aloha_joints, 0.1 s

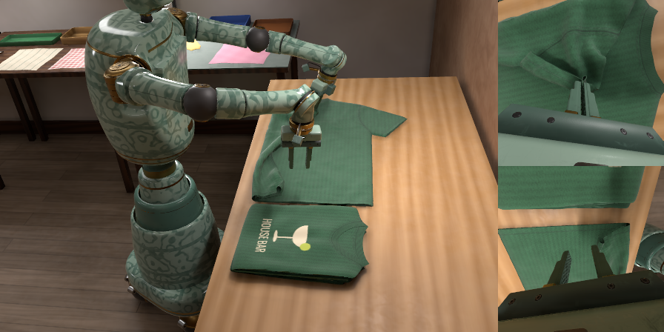R joints 103 36 -111 75 130 -94 144, 561 -256 132, -9 0 -100, -98 -18 9, 38. L joints 81 15 -80 30 125 -122 31, 573 245 56, -35 1 -94, 43 89 -15, 4. Torso joints 318. Base. Camera 706 -1519 993, -19 81 -56, 98 17 -10
[1.418, 0.253, -1.405, 0.529, 2.176, -2.135, 0.535, 0.04, 1.803, 0.620, -1.933, 1.301, 2.276, -1.634, 2.512, 0.34, 0.318, 0.000, 0.000, 0.000]

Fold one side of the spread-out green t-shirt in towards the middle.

[1.411, 0.221, -1.384, 0.462, 2.127, -2.100, 0.358, 0.06, 1.803, 0.620, -1.933, 1.300, 2.276, -1.634, 2.511, 0.34, 0.318, 0.000, 0.000, 0.000]
